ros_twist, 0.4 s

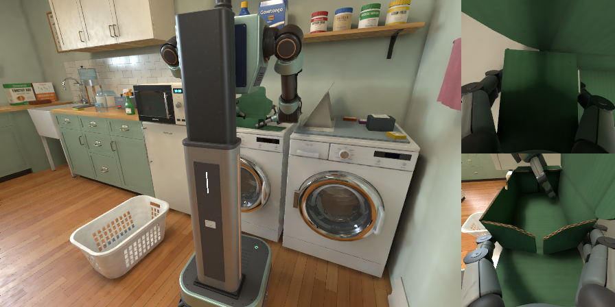R 598 -37 881, 20 89 -41, 98 -21 3, 126, tips 0 -74 145, 12 80 143, -12 78 145. L 681 154 873, 54 -15 -83, -23 -97 2, 90, tips 0 51 146, 12 -50 146, -12 -61 146. Base. Camera -799 -339 1195, 88 34 -35, 35 -94 -3

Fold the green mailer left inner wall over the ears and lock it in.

right_twist: {linear: {x: 0.000, y: 0.000, z: 0.000}, angular: {x: 0.00, y: 0.00, z: 0.00}}
right_gripper: {position: 0.121}
right_thumb: {thumb_x: 0.000, thumb_y: 0.000, thumb_z: 0.000}
right_index: {index_x: 0.000, index_y: 0.000, index_z: 0.000}
right_middle: {middle_x: 0.000, middle_y: 0.000, middle_z: 0.000}
left_twist: {linear: {x: -0.031, y: 0.016, z: 0.071}, angular: {x: 0.00, y: 0.00, z: 0.00}}
left_gripper: {position: 0.074}
left_thumb: {thumb_x: 0.000, thumb_y: -0.024, thumb_z: 0.001}
left_index: {index_x: 0.000, index_y: 0.016, index_z: 0.002}
left_middle: {middle_x: 0.000, middle_y: 0.029, middle_z: 0.004}
cmd_vel: {linear: {x: 0.000, y: 0.000}, angular: {z: 0.000}}
